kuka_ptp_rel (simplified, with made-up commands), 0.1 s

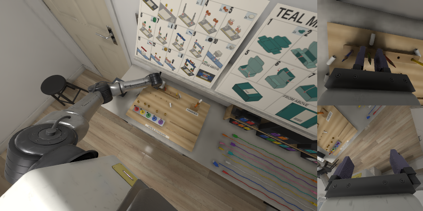R joints 114 73 -72 130 -55 115 -90, 300 -330 596, 0 0 -100, -39 -92 0, 94. L joints 34 38 -52 83 32 -64 46, 584 300 80, 42 6 -91, 14 -99 0, 26. Torso joints 550. Base. Head 37 69. Camera 205 34 813, 29 22 -93, 60 -80 0

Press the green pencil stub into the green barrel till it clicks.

L: PTP_REL {A1 -0.01, A2 -0.01, A3 0.00, A4 0.05, A5 -0.02, A6 -0.02, A7 0.02}
L: GRIP(0.3)
